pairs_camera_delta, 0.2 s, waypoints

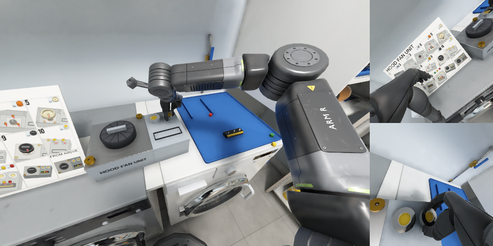R -71 -41 545, -5 74 67, 16 -66 74, 44, tips 15 17 125, 24 76 126, 6 76 126, -10 41 58, -22 40 52. L -499 145 165, -5 74 67, 25 66 -71, 96, tips 15 12 123, 21 -106 124, 4 -106 125, -13 -107 122, -28 -104 102. Base. Head -20 35. Camera 446, 5 -74 -67

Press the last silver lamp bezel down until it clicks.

R: position x=+0 y=+0 z=-1 grip=+2 thumb thumb_x=+0 thumb_y=+0 thumb_z=+0 index index_x=+0 index_y=+2 index_z=+0 middle middle_x=+0 middle_y=+2 middle_z=+0 ring ring_x=+0 ring_y=+0 ring_z=+1 little little_x=+0 little_y=+0 little_z=+1 | L: position x=+0 y=+0 z=+0 | base forward=+0 left=+0 turn_left=+0.0
